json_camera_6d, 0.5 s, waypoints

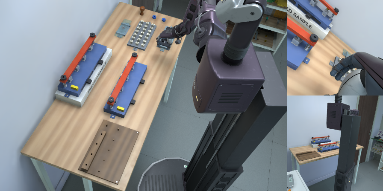R 108 -264 1625, -8 59 81, -87 -44 23, 36, tips 12 15 105, 20 64 106, 6 64 105, -8 34 55, -18 33 50. Base. Camera 1284, 8 -59 -80
{"arm": {"position": [0.108, -0.264, 1.625], "rotation": [-0.485, 0.683, -0.546, -0.871, -0.436, 0.228], "gripper": 0.036, "thumb": [0.012, 0.015, 0.105], "index": [0.020, 0.064, 0.106], "middle": [0.006, 0.064, 0.105], "ring": [-0.008, 0.034, 0.055], "little": [-0.018, 0.033, 0.050]}, "base": [0.000, 0.000, 0.000]}

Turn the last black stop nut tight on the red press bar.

{"arm": {"position": [0.124, -0.277, 1.628], "rotation": [-0.346, 0.753, -0.559, -0.935, -0.327, 0.138], "gripper": 0.036, "thumb": [0.012, 0.015, 0.105], "index": [0.020, 0.064, 0.106], "middle": [0.006, 0.064, 0.105], "ring": [-0.008, 0.034, 0.055], "little": [-0.018, 0.033, 0.049]}, "base": [0.000, 0.000, 0.000]}
